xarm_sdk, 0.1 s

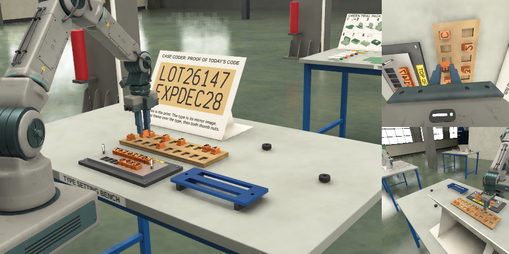R 616 57 67, 1 -1 -100, 98 -20 1, 21. Base. Camera -609 -857 535, 82 49 -29, 50 -86 -5
arm.set_servo_cartesian([615.5, 57.1, 66.8, 179.6, 0.2, 78.5])
arm.set_gripper_position(160)
base.move(0.0, 0.0, 0.0)

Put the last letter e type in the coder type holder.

arm.set_servo_cartesian([577.8, 49.4, 86.7, 179.7, 0.3, 78.5])
arm.set_gripper_position(0)
